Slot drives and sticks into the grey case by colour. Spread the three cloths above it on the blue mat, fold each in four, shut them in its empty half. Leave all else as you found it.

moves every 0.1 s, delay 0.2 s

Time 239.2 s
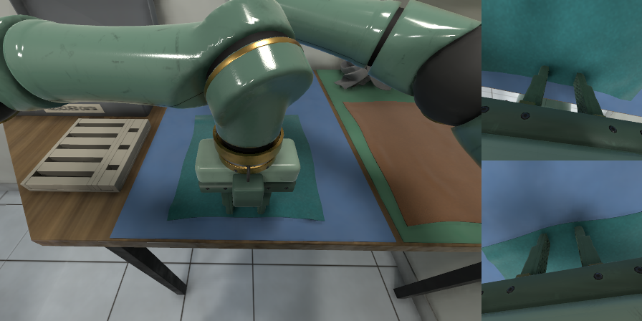C549 R503573347500600505600500500037e557525297 L502574288500600500600500500037e430524297 E500549

R501502499
L499501499
R501502500499500499495 L499501499500500500495
hold
hold
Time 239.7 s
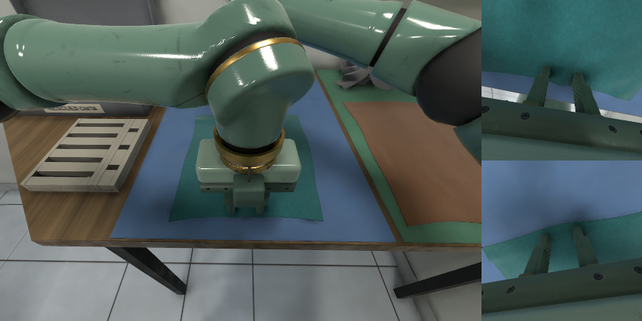C549 R503573347500600505600500500028e558525297 L501574288500600501600500500028e430524297 E500549

L500502499
R501502500501500500494 L500502499499500501494
hold
L500501500500500500500
hold
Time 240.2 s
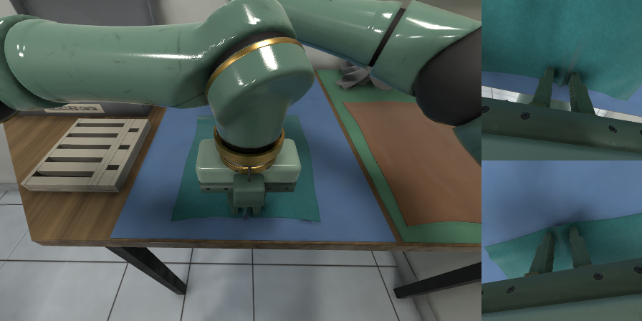C549 R503573347499600506600501500023e558525297 L502575288500600500600500500023e430524297 E500549

R501502500500500499495 L499502499500500500495
hold
hold
hold
R501502500500500500494 L500501500500500501494
hold
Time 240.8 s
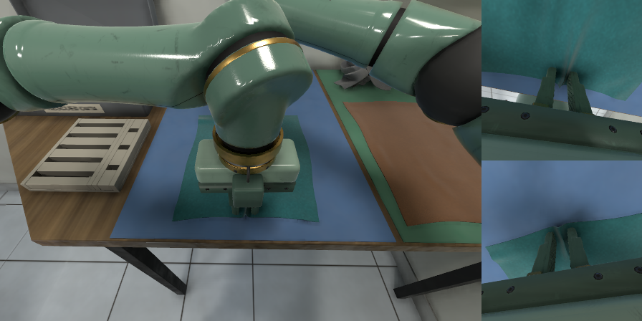C549 R503573347500600506600500500018e558525297 L501574288501600500600499500018e430525297 E500549

L500502499
hold
R501502500500500499494 L500502500500500500494
R501502500500500499494 L500501500500500500494
R500502500500500500495
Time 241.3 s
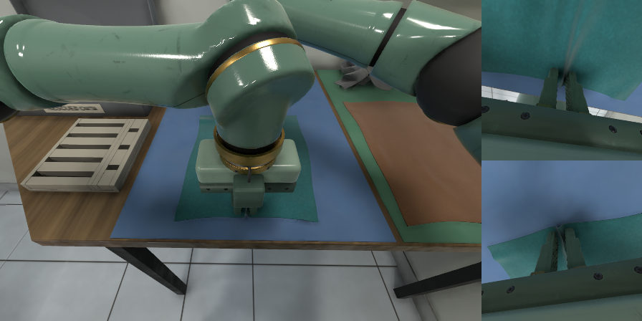C549 R503573347499600506600501500005e558525297 L502574288500600501600500500004e430524297 E500549

L499502500
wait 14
R500503500 L499501500
hold
R500502500 L499502500500501501495
hold
